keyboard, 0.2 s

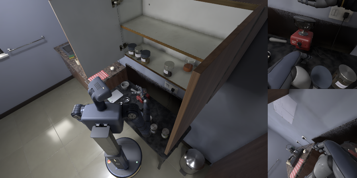R -82 1141 983, -89 4 46, 46 0 89, 96, tips 15 -12 123, 21 104 125, 4 106 126, -13 107 122, -27 101 104. L -85 1367 817, 69 67 -27, -36 0 -93, 96, tips 15 12 123, 21 -106 124, 4 -106 125, -13 -107 122, -28 -104 102. Camera 1513, -6 75 65, 100 8 0

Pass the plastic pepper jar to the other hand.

L> d19 f19 s8
